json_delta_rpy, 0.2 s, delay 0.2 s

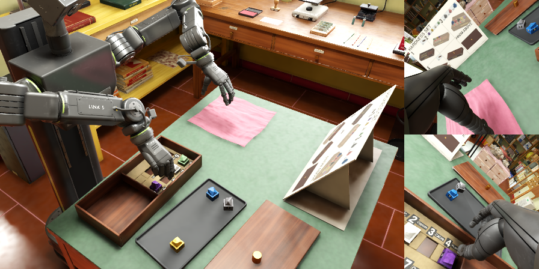R 501 -70 911, -1 1 -100, 100 -5 -1, 23, tips 12 15 104, 12 64 105, 5 37 62, -8 34 55, -17 33 50. L 461 260 970, 0 0 -100, -100 0 0, 81, tips 13 10 103, 18 -89 104, 3 -90 105, -11 -90 102, -24 -88 86. Base. Camera 984 -570 1630, -44 63 -64, 82 57 0

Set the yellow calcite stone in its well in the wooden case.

{"right": {"position": {"x": 32.8, "y": -31.1, "z": -3.3}, "rotation": {"roll": 0.1, "pitch": -0.2, "yaw": -0.8}, "grip": 0.29}, "left": {"position": {"x": 0.1, "y": -0.4, "z": 0.0}}}
